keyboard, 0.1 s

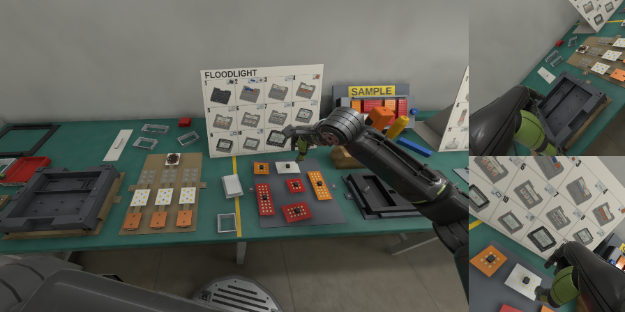R 203 434 402, -1 100 0, -5 0 100, 23, tips 15 19 124, 16 72 125, 6 44 73, -10 40 66, -22 39 59. L -527 321 173, 0 100 0, -21 0 -98, 72, tips 15 12 123, 15 -106 124, 6 -43 75, -10 -40 67, -21 -39 60. Base. Head 12 48. Camera 508, 0 74 67, 100 0 0

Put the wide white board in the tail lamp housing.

R> a1 f1 s1 thumb 0 2 0 index 0 -4 0
